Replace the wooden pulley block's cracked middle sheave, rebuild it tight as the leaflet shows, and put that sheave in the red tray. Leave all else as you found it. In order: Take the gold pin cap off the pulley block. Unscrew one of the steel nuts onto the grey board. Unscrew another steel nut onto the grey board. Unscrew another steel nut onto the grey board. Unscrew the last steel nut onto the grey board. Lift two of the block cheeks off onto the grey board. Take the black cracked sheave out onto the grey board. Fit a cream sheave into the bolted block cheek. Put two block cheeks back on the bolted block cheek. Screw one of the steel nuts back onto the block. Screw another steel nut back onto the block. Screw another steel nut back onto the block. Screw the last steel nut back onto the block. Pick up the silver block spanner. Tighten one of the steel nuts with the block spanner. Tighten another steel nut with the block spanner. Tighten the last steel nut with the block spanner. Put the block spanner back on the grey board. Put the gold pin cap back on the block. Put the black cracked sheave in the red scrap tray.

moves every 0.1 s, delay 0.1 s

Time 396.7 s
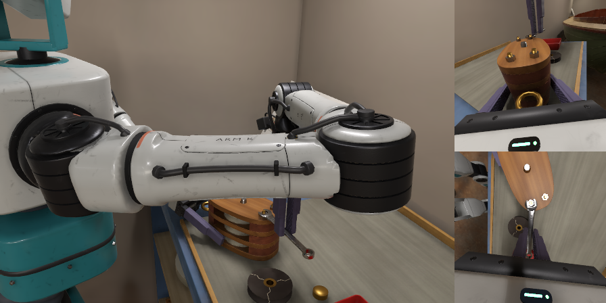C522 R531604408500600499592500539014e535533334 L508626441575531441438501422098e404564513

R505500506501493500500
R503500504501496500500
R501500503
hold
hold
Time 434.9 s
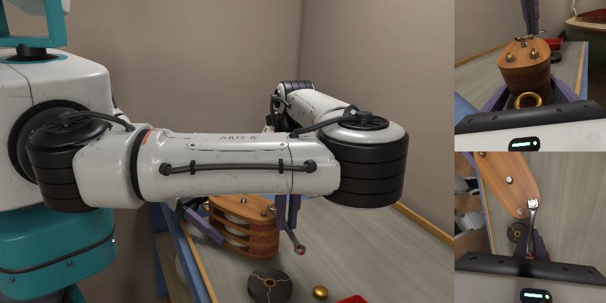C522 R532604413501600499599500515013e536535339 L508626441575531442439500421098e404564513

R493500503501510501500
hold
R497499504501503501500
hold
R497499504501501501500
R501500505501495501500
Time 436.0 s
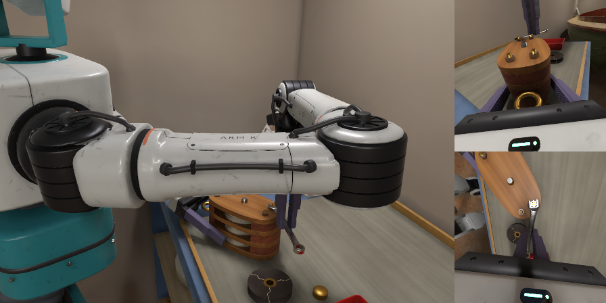C522 R532604414500600499598500519013e536535340 L509626442576531444441500420098e402566513

R501500502501497500500
R502500503501495500500
R501500502501496500500
R500499501
R501499499
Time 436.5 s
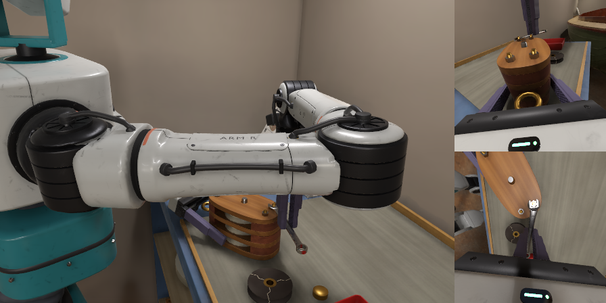C522 R533604414500600499597500522013e536535340 L509626442577531444441500419098e402567513

R502499497
R503500494
R503501493500499500500
R503500494
R502500495
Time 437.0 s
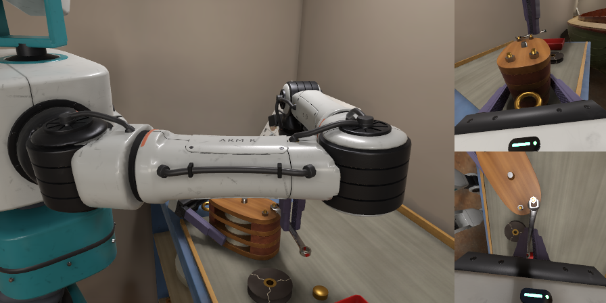C522 R535604412500600500597500523013e536535336 L509626442576531444441500420098e402567513

hold
hold
hold
hold
R501488498500494500500
R502478496500488500500
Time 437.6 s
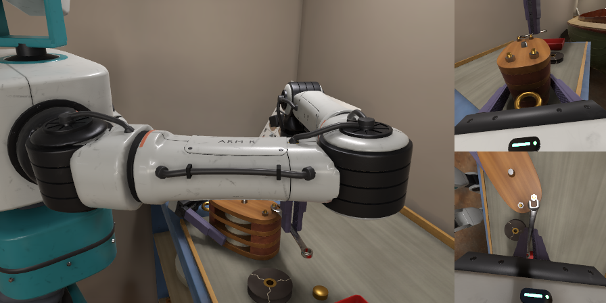C522 R535604411500600500597500525013e536535335 L509626442577531444441500420098e402567513

R503487490500482500500
R504501487499479500500
R503505490499485500500
hold
hold
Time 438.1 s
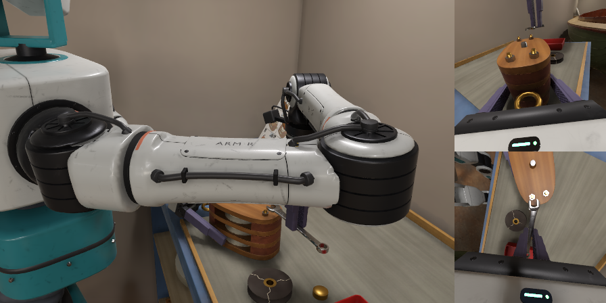C522 R536600406500600500586500552013e535534331 L509626442577531444441500419098e402567513

hold
R501506500
R501511500e500501499
R499512502e500500500
R496508505
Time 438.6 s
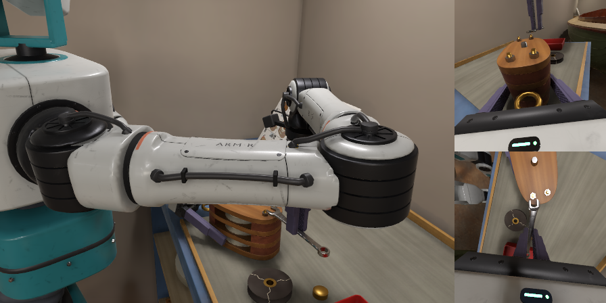C522 R536603406500600499586500552013e535535332 L509626442577531444441500419098e402567513

R493504508
R492501508
R494500505
R498500502
hold
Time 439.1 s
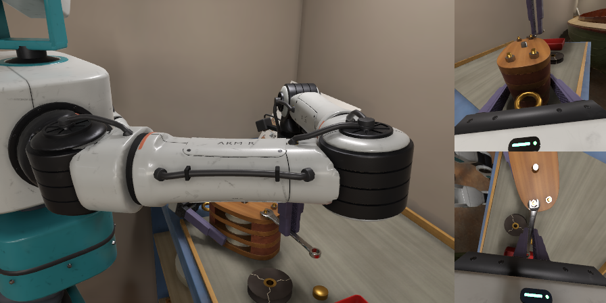C522 R533604409501600499586500551013e535535335 L509626442577531444441500419098e402567513

hold
R497500499501505500500
R494500497501511500500
R492499497500513501500
R492500497500513501500
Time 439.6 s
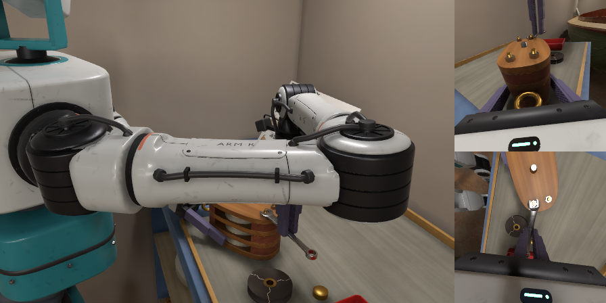C522 R532604409501600500590499544013e535535334 L509626442576531443440500420098e403565513

R495500499500510501500
hold
hold
R502500503500497501500
R506500504501491501500
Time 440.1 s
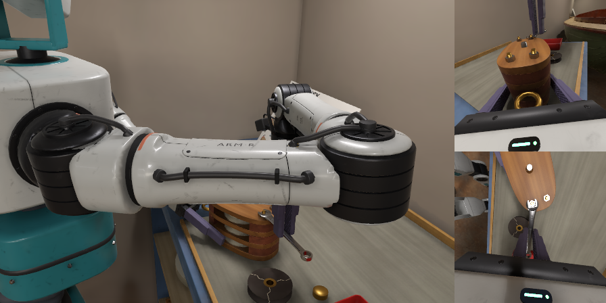C522 R531604408501600499592500539013e535535334 L509626441575531441438500422098e404564513

R506500504501493500500
hold
R500500501500499500500
hold
hold
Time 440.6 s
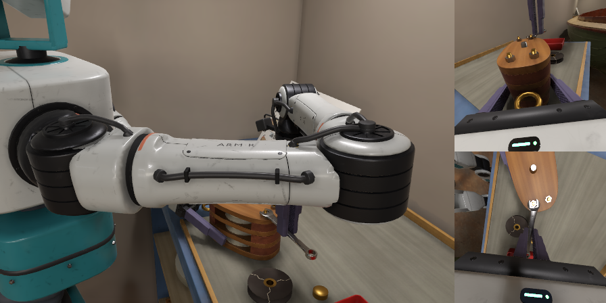C522 R532604409500600500589500547013e535535334 L509626442576531443440500420098e402567513

R501500502500497500500
R502500503500494500500
R502500502
R501500500
R502500499
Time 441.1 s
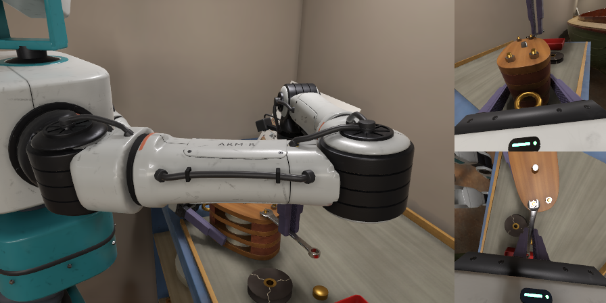C522 R533604409500600500586500551013e535536334 L509626442576531444441500420098e402567513

R504500497
R505500495
R505500495
R505499495
R504499496
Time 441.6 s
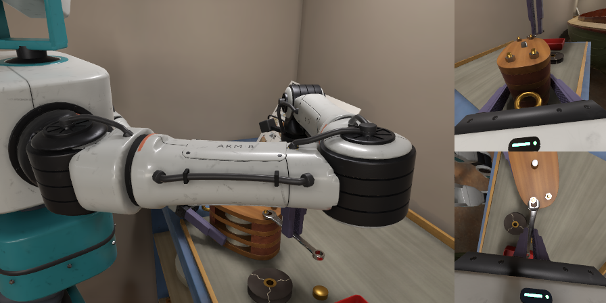C522 R535604407500600500586500551013e535536332 L509626442577531444441500420098e402567513

R502500498
hold
hold
hold
R500493500
R503486501500497500500
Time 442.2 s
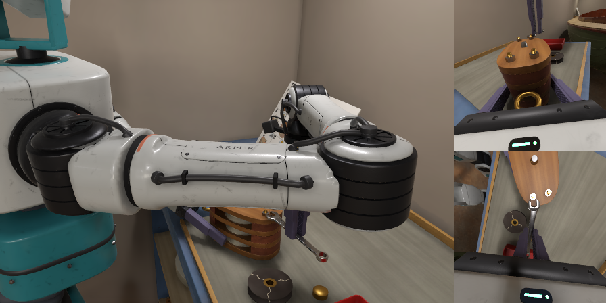C522 R536604407500600500586500551013e535536332 L509626442577531444441500420098e402567513

R516483506500486500500
R532485512500473500500
R546492517500464500500e503494521
R552502519500459500500
R547521517500457499500
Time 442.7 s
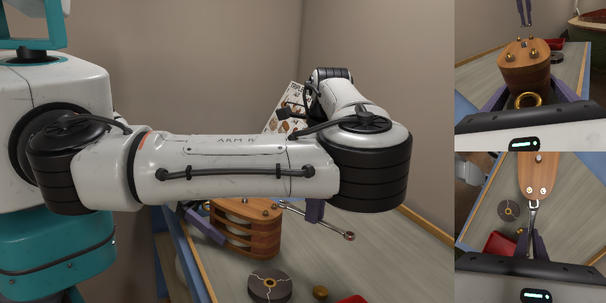C522 R551598413499600500556501583013e536533341 L509626442577531444441500419098e402567513

R535540512500457498500
R520553506501457498500
R507558502501459499500
R501551500500469499500
R500538500500481499500
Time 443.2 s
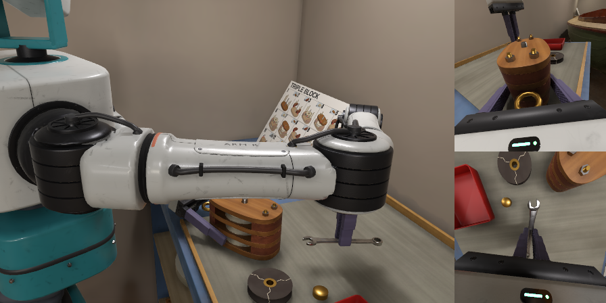C522 R564622417500600500481500598013e537545348 L509626442577531444441500420098e402567513

R500524500500491500500
R500514500500497500500
R499506500
R499503499
hold
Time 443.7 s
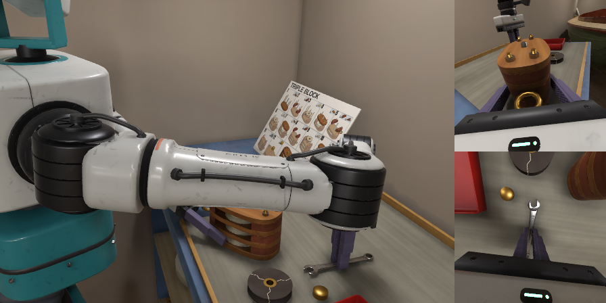C522 R564631417501600500469500595013e536548349 L509626442577531444441500420098e402567513

hold
R499501500500500501514
R499501500500500501511
hold
hold
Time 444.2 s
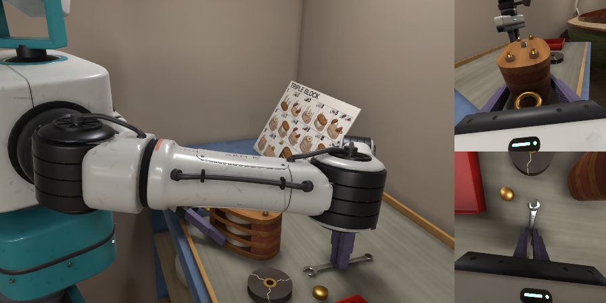C522 R564631417501600501469500595013e536548348 L509626442577531444441500420098e402567513

hold
hold
R500498500
R500490499500502500500
R497482495500504500500
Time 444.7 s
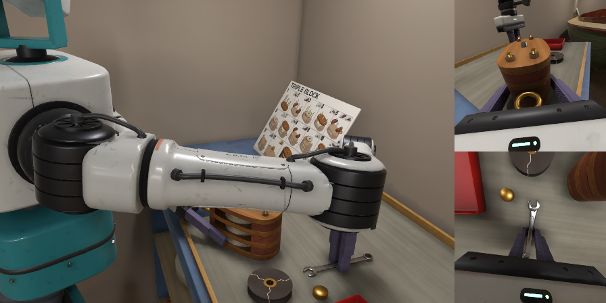C522 R564630417500600500470500595024e536547348 L509626442577531444441500420098e402567513

R487482481500508500500
R477489467500512500500
R473495460500514500500e494493454
R473497461500514501500e492492458
R478499469500511501500e492496468
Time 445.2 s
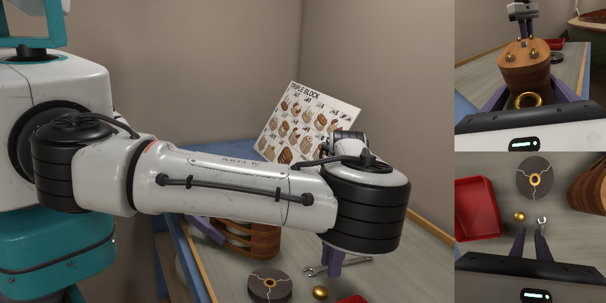C522 R551624399501600501493499600024e534543328 L509626442577531444441500420098e402567513

R485500479499507501500
R493500490499504501500
R498500497
hold
hold
R500501500500500500520
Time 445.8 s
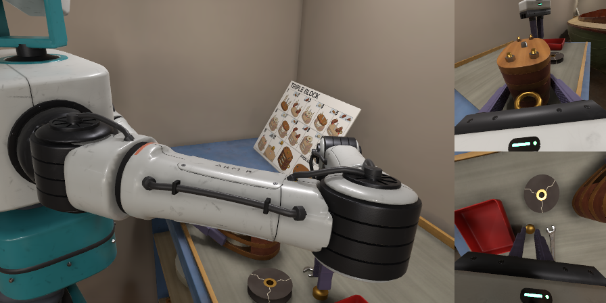C522 R549624395500600500498500600024e533543323 L509626442577531444441500420098e402567513

hold
hold
hold
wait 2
R501501500
R501510500
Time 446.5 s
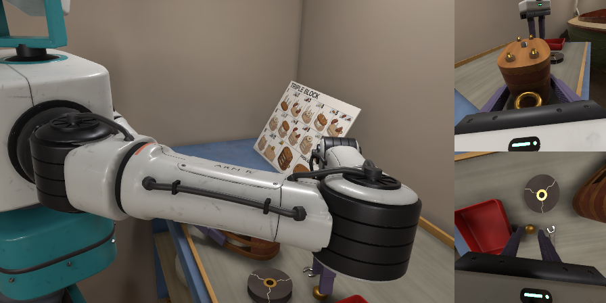C522 R549624395500600500498500600044e533543323 L509626442577531444441500420098e402567513

R500519500
R500518500
R500512501
R500507500
hold
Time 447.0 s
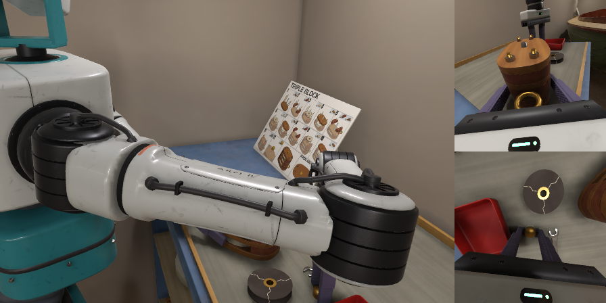C522 R549631395500600500498500600044e533546324 L509626442577531444441500420098e402567513

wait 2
R500500500500500500460
R500500500500500500460
R500500500500500500460
hold
R500500500500500500471
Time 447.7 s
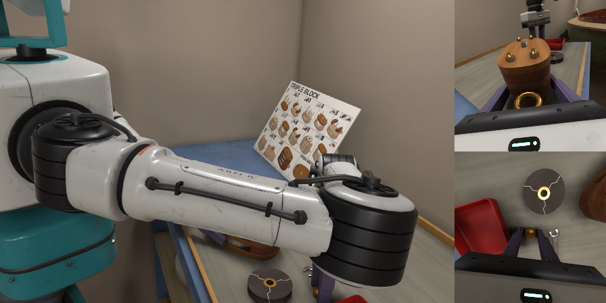C522 R549631395500600500498500600029e533546324 L509626442577531444441500420098e402567513

hold
R500493500
R501481500
R501467500
R500453501
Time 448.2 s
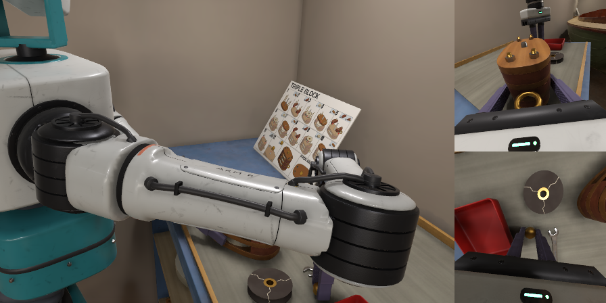C522 R549626395501600500498500600029e532543322 L509626442577531444441500420098e402567513

R498445503
R494444507
R485454518e505483517
R474471533e508485529
R467487542e509490539
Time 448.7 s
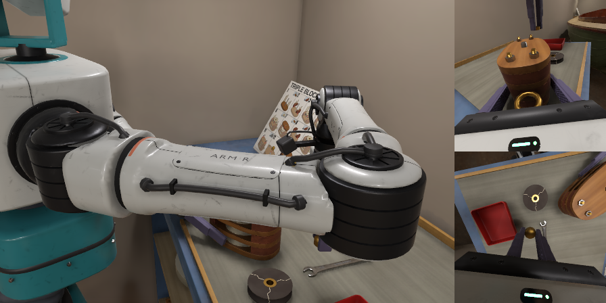C522 R544599401501600500498500600029e534534328 L509626442577531444441500420098e402567512

R464496546e508496544
R463499547e505495546
R463501546
R464500546
R464500544
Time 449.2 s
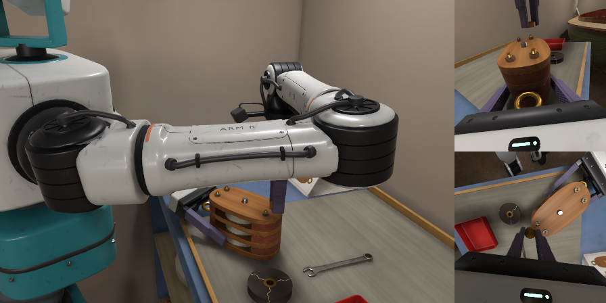C522 R524597426501600499498501600029e536532355 L509626442577531444441500420098e402567513

R471503536
R482507524
R491508512
hold
hold
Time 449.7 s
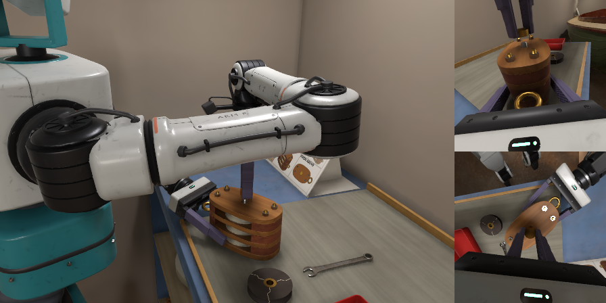C522 R513600439500600500498500600029e534533368 L509626442577531444441500420098e402567513

hold
R500504499
R499508499
R499510499
R500510500
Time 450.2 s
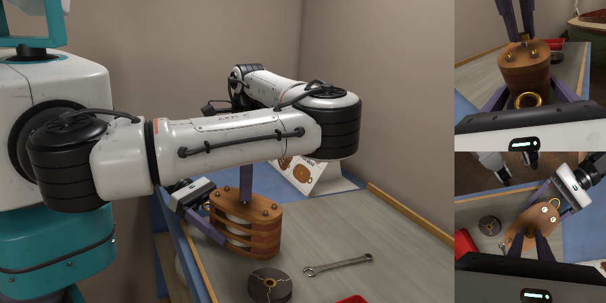C522 R512602439500600500498500600029e534534367 L509626442577531444441500420098e402567513

R500510500
R500509500
R500509500
hold
hold
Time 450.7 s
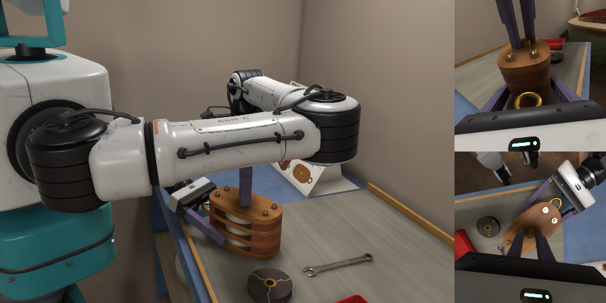C522 R512604439501600500498500600029e534535367 L509626442577531444441500420098e402567513

R500504500
R500500500
R500499500
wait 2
R500499500500500501515 L501500500500500501518
R500499500500500500511
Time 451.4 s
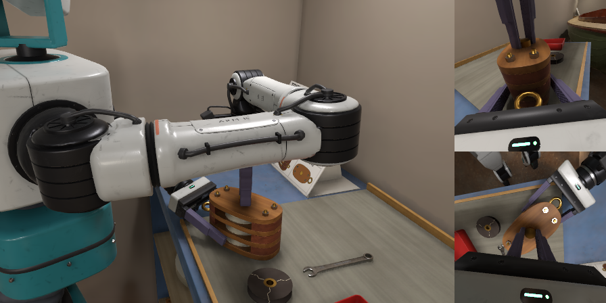C522 R512604439500600500498500600029e534535367 L509626442576531444441500420098e402567513

hold
hold
L500500500
hold
R500495499 L495500503
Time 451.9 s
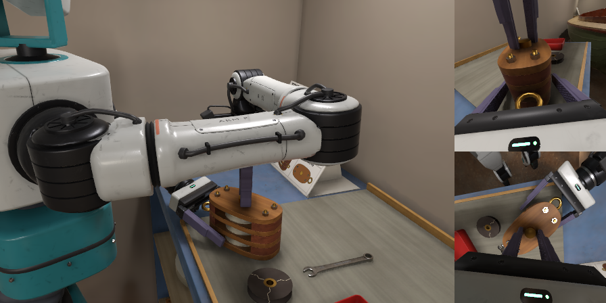C522 R512604439501600500498500600040e534535367 L509626442576531444441500420116e402566513

R501485498 L489498508
R503482490 L482495514
R506488476500501500500 L477493517
R510495461500502501500 L475492518501500501500
R514498451500503501500e505499448 L476488517502500502500
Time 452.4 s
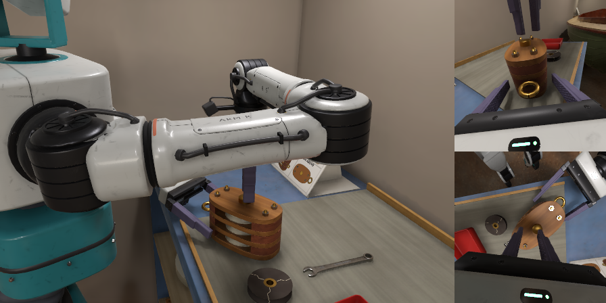C522 R516597426500600501500499600040e536533357 L498623450576533444441500419116e394559517

R515500446499503500500e501498445 L478485516503500504500
R515501444499503500500 L479483515504500506500
R513509449499503500500 L480481514504500507500
R511522458499503500500 L481480513505501507500
R508536472499502500500 L484482512505501507500
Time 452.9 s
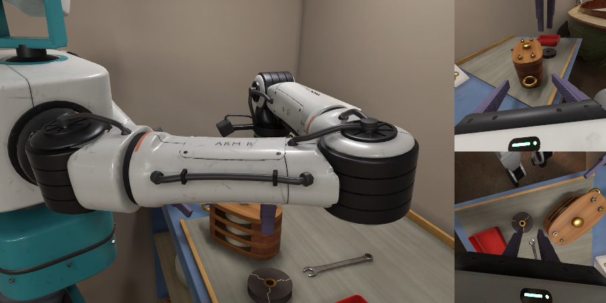C522 R523602402500600501506499600040e534536327 L487613457573544447441500419116e385538520

R504547486 L487486511504500506500
R501545496 L491491507503500504500
R500534500500501500500
R500520500 L500500501
R500508500
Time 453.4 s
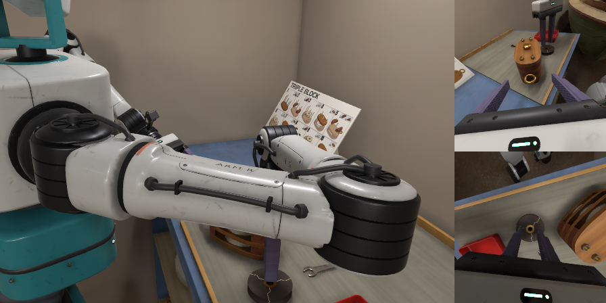C522 R524622398500600500507500600040e533543324 L483609461570550449441500419116e384527518

R500502500
Re500497500
hold
hold
hold
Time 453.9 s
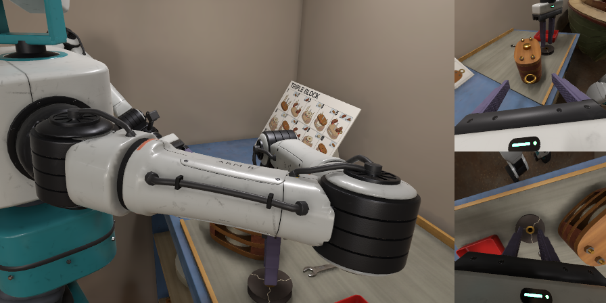C522 R524622398500600500507500600040e533543324 L483609461570550449441500419116e384527519

R500499500500500500540
R500499500500500500540
R501500500500500500540
R501500500500500500540
R500500500500500500540
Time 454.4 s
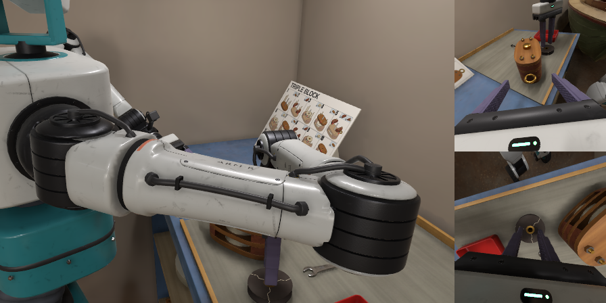C522 R524622398500600500507500600057e533543324 L483609461570550449441500419116e384527519

R499500500500500500540
R500500500500500500526
hold
R500500500
hold
R500504500
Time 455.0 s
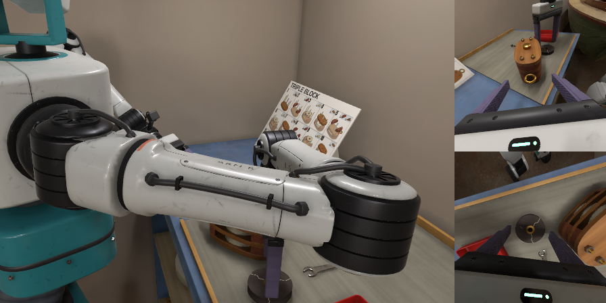C522 R524622398500600500507500600104e533543324 L483609461570550449441500419116e384527519

R500511500
R500516501
R500517500
R501514500
R500510500
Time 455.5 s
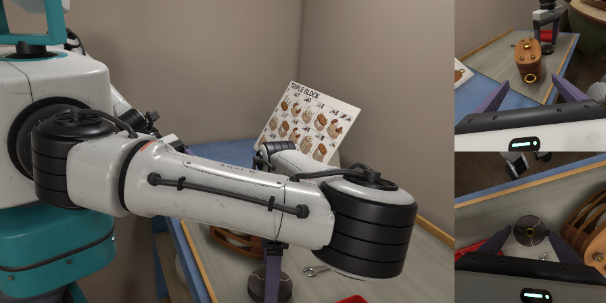C522 R524630398500600500507500600104e533546325 L483609461570550449441500419116e384527519

R500506500
hold
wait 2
R500500500500500500460
R500500500500500500460
R500500500500500500460
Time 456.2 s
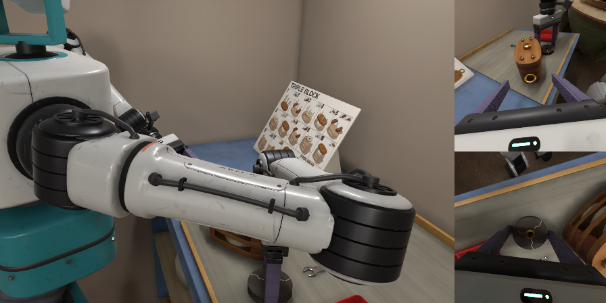C522 R524631398500600500507500600104e533546326 L483609461570550449441500419116e384527519

hold
R500500500500500500460
R500500500500500500490
R500494500500500500490
R500485500500500500490
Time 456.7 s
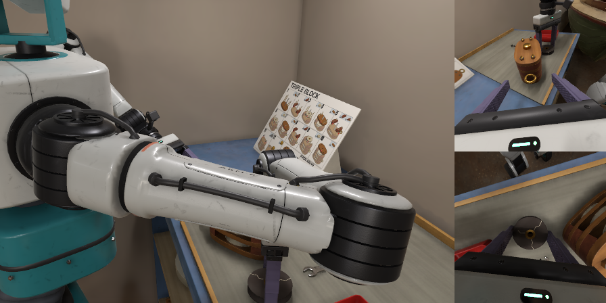C522 R524630398500600500507500600089e533546325 L483609461570550449441500419116e384527519

R501472499
R504460496500501500500
R509459489500503500500
R515466481499504500500
R522477473499506500500
